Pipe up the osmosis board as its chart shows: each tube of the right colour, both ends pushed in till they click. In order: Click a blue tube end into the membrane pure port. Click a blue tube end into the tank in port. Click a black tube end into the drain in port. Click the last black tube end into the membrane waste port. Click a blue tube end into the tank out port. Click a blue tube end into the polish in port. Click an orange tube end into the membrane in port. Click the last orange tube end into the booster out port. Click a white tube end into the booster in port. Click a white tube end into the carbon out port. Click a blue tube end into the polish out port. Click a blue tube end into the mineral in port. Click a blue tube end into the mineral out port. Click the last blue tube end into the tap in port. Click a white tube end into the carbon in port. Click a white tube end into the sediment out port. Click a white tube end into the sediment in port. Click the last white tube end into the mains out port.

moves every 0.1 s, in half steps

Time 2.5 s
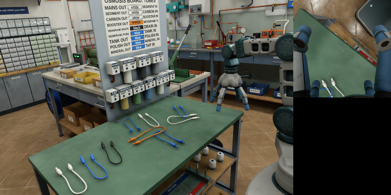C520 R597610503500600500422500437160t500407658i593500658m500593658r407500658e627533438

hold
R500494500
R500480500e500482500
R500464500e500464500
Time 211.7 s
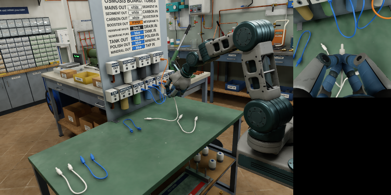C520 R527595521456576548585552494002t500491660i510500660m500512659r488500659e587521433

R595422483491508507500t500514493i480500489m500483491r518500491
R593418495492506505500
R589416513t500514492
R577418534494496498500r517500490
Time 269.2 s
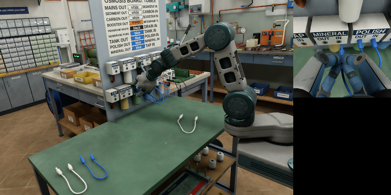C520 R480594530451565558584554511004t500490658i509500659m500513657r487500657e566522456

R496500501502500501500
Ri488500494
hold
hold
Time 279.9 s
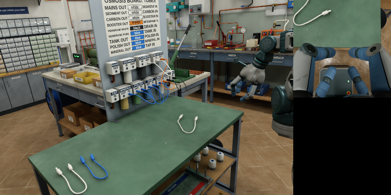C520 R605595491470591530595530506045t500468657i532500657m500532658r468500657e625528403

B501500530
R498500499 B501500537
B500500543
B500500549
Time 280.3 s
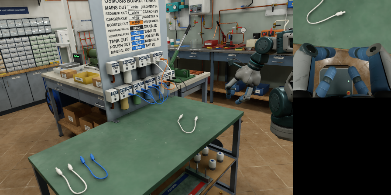C520 R596595483467591526594530516045t500468657i532500657m500532658r468500657e624528397

B500500555
B500500561
B500500566
B500500570
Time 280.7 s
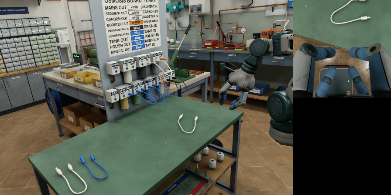C520 R582595468463591520590530533045t500468657i532500657m500532658r468500657e625528389

R498500499 B500500574
B500500578
B500500581
B500500582
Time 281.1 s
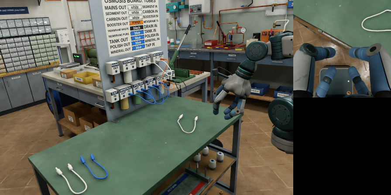C520 R568595445459591511580530552045t500468657i532500657m500532658r468500657e629528379

B500500583
B500500584
B500500584
B500500583
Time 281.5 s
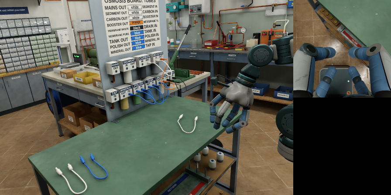C520 R559595418458591500564530571045t500468657i532500657m500532658r468500657e635528369

B500500581
B500500578
B500500575
B500500571
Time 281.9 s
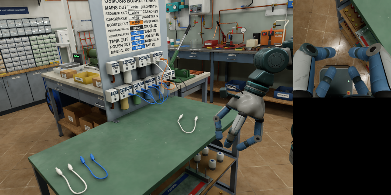C520 R558595391459591490546530584045t500468657i532500657m500532658r468500657e643528361

B500500567
B500500561
B500500556
B500500549
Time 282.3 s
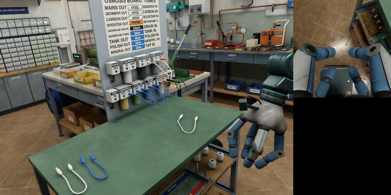C520 R561595370461591483529530591045t500468657i532500657m500532658r468500657e650528356

B500500543
R499500502 B500500536
B500500529
B500500521
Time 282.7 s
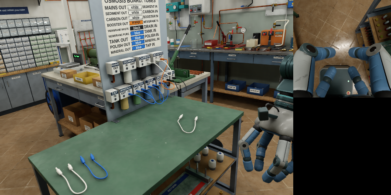C520 R565595357464591478518530594045t500468657i532500657m500532658r468500657e655528354

B500500514
R499500502
B507500501
B521500500
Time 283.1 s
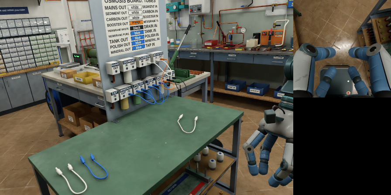C520 R566594355464590477516530594045t500468657i532500657m500532658r468500657e655528353

B534500500
B537500500
B530500499
B515500499
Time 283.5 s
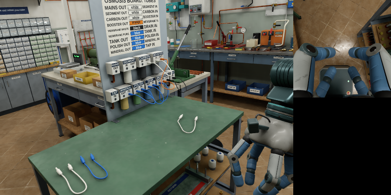C520 R553595347464591477516530594045t500468657i532500657m500532658r468500657e643528346

B504500497
B502500491
B505500481
B508500472
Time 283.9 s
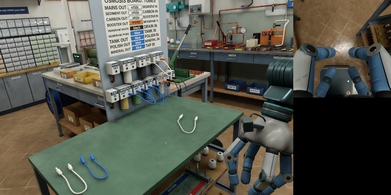C520 R550595348464591478518530594045t500468657i532500657m500532658r468500657e641528345

R499500502 B509500466
B511499459
R499500502 B513499452
B515499447
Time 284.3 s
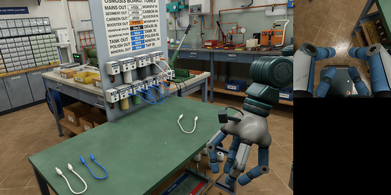C520 R542595360461591483530530591045t500468657i532500657m500532658r468500657e631528345

B517499442
B519499436
B520499430
R499500502 B521498426
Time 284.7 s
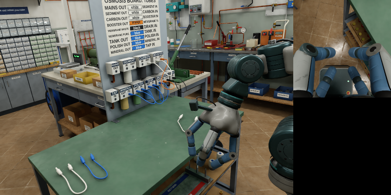C520 R531595379459591491546530583045t500468657i532500657m500532658r468500657e616528347

B522498423
B523498422
B523498421
R500500500500502500500 B524498418
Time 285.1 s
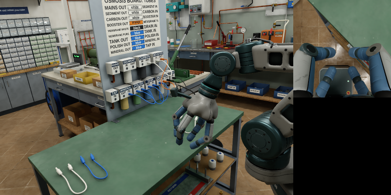C520 R523595405458591501565530570045t500468657i532500657m500532658r468500657e598528354

B524498418
B524498418
B523498419
B523498420
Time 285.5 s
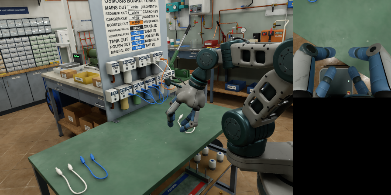C520 R522595434459591512581530551045t500468657i532500657m500532658r468500657e582528366

B522498423
B521498427
B520498431
B519498435
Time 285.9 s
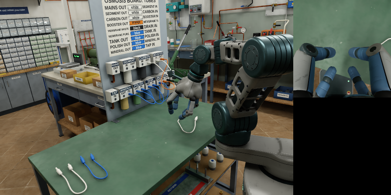C520 R527595459463591521590530531045t500468657i532500657m500532658r468500657e570528379

B517498440
B515498446
B514499452
B512499458
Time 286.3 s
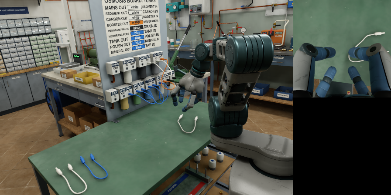C520 R535595477467591526594530515045t500468657i532500657m500532658r468500657e563528391

B510499465
R501500498 B508499471
R499500497500498500500 B506499479
B503499487
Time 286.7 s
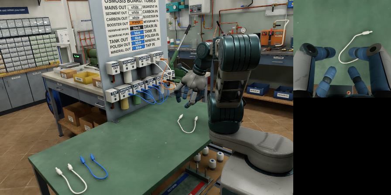C520 R539595486469591529595530507045t500468657i532500657m500532658r468500657e560528398

B502499494
B507499498
B514499499
R497502503 B515499502
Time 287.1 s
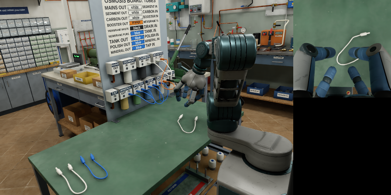C520 R539595489470591530595530506045t500468657i532500657m500532658r468500657e558528401

hold
hold
hold
hold
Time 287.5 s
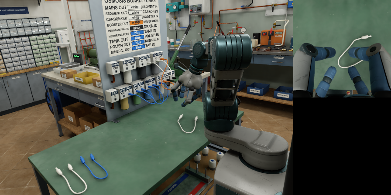C520 R536595489469591529595530507045t500468657i532500657m500532658r468500657e557528402

hold
hold
hold
hold
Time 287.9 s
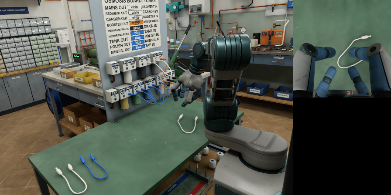C520 R536595490470591529595530507045t500468657i532500657m500532658r468500657e557528402

hold
R500498500502500501500 B500500500
R497494497510504502500
R492488493521506501500e449520452
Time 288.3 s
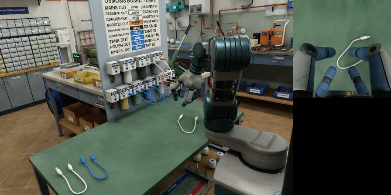C520 R536594490469590532595530507045t500468657i532500657m500532658r468500657e556530400

R488488491521506501500e426502452
R486492491516504502500e436490466
R490496492516504502500e458486464
R491496490516504502500e474486459
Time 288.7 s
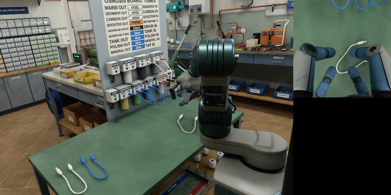C520 R534592489470584545595530507045t500468657i532500657m500532658r468500657e543529391

R482496485518502502500e491486454
R479496486518502504500e504484448
R478496484518502504500e519484447
R473498480519502505500e534484446
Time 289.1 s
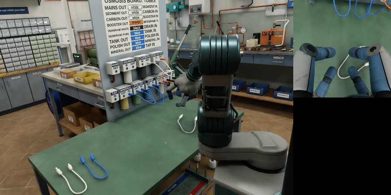C520 R530591486468577556594532510045t500468657i532500657m500532658r468500657e543525382

R466500477519500505500e545484450
R459502472517496506500e551482459
R445504465516488510500e551482470
R429506455512482515500e548482483
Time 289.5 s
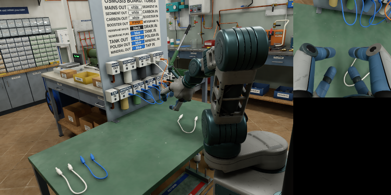C520 R520592480462567563592536518045t500468657i532500657m500532658r468500657e553522373

R413510445502472518500e542480507
R402514441490462516500e532480535
R396518439475458510500e513488558
R394518440461458503500
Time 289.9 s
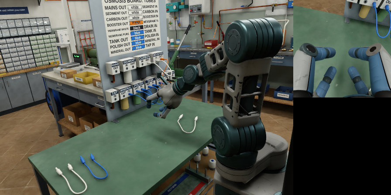C520 R500594468441566547581547536045t500468657i532500657m500532658r468500657e559518379

R394518440460468494500
R394520440469480487500
R393522436478492486500
R393524436485504484500
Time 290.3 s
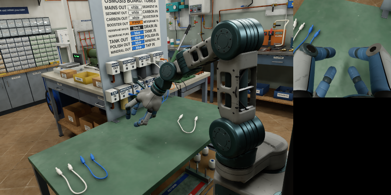C520 R478599454441578520579550537045t500468657i532500657m500532658r468500657e555518390

R395526437490516486500
R396526435498526489500
R398530436505536491500
R401532439510544495500
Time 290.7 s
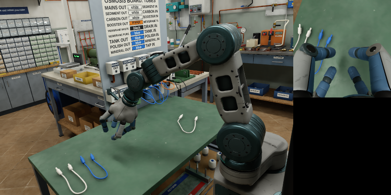C520 R456606441453584526588543521045t500468657i532500657m500532658r468500657e544521392

R412534445515552499500e407546456
R424536451518554504500e402560448
R446538461519552507500
R468534478517544506500
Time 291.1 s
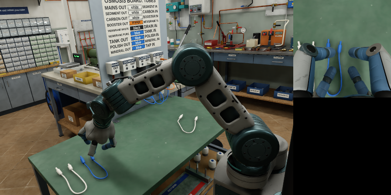C520 R440613431466580550590543492045t500468657i532500657m500532658r468500657e524532383

R486520493511528504500
hold
R501500503
R501500503502500501500
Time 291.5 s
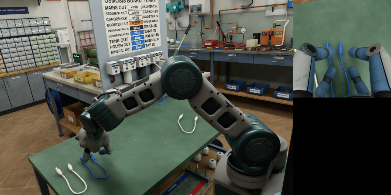C520 R438616431471577557588545483045t500468657i532500657m500532658r468500657e518537380

hold
R499502502t500504500i495500500m500494500r505500500
R494510511501498503500
R486520521501494503500t500504500i495500500m500494500r505500500
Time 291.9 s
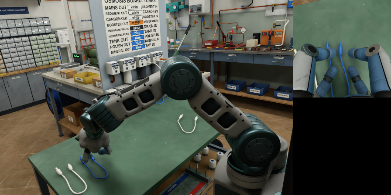C520 R438617431471576558587546484039t500471657i529500658m500528658r471500657e517537380

R484528528504492501500t500501500i498500500m500498499r501500500
R484532526504490501500t500504499i494500498m500493498r506500498
R486536521503490503500t500501500i498500499m500497499r502500499
R490538516503492503500t500504499i493500498m500493498r507500498
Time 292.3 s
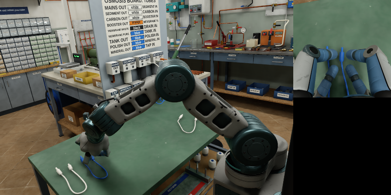C520 R434623436466574557588547491030t500474657i524500656m500523657r475500656e514540383

R494540511t500501501i501500501m500503501r499500501
R496536505t500502499i498500499m500497499r502500499
R499524502t500502500i500500501m500499501r500500501
R502514501t500504500i497500501m500497501r503500501
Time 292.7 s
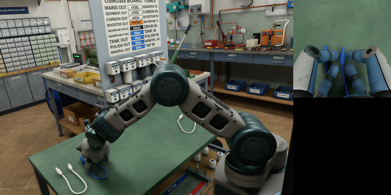C520 R433630438465574558587548493026t500476656i523500656m500521656r478500656e512543384

R503508499t500503501i498500501m500498501r501500502
R503508497t500503501i497500501m500498501r501500502
R503510497t500504500i496500500m500497501r502500501
Rt500505500i495500500r502500501
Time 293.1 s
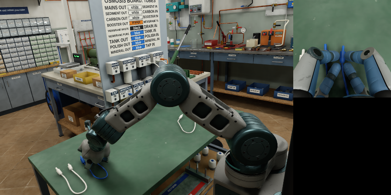C520 R434631437464573558587548493017t500480658i520500658m500516656r483500656e512543384

R503508499t500505500i495500500m500498501r502500502
R503508499t500505500i495500500m500497501r502500502
R503508499t500505500i495500500m500497501r502500501
Rt500505500i495500500m500496501r498500501
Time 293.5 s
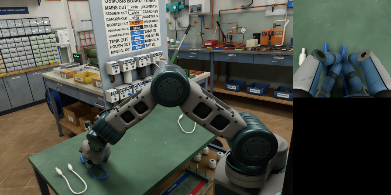C520 R434631437464573558587549493007t500486657i514500658m500513657r486500657e512543384

Rt500505500i495500500m500495500
Rt500505500i494500500m500500499r498500500
R504504499t500506499i494500499m500501499
R507498498t500507499i492500499
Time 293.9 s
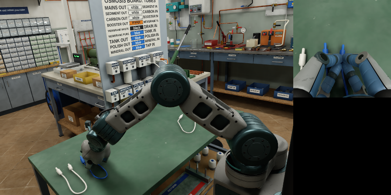C520 R434631437464573558587548493003t500490659i511500659m500512658r486500657e512543384

R512486496t500508499i491500498
R515476495t500508499i490500498
R517468495t500507496i490500494m500493497r505500498
R517468493t500512493i483500491m500487495r512500495
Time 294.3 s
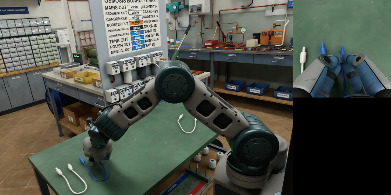C520 R437627436464574558587548493003t500491661i511500661m500513658r484500657e515539383

R515472495t500515491i478500487m500482492r516500493
R512478496500500500500m500484492r515500493
R507488498
Rm500485492
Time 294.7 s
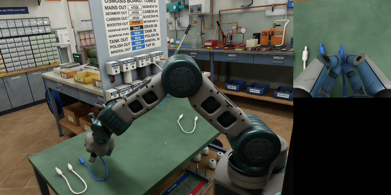C520 R439622435464574557587548493000t500492660i510500660m500511658r487500657e519536382

hold
hold
hold
R518480498499500502500
R539460499
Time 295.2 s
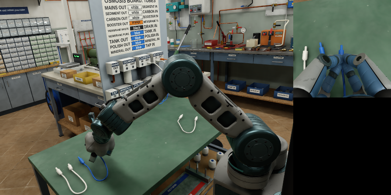C520 R440621435464574557587548493000t500492660i510500660m500511658r487500657e520535382

R565442502499500502500
R584440509496498501500
R598438518492494499500
R604438531490492498500
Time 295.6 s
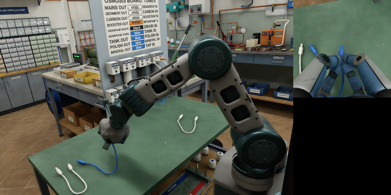C520 R457609436462575555587549494000t500492660i510500660m500511658r487500657e539524381

R599442549492492499500
R593448561492494499500
R583456577494494500500
R574462590
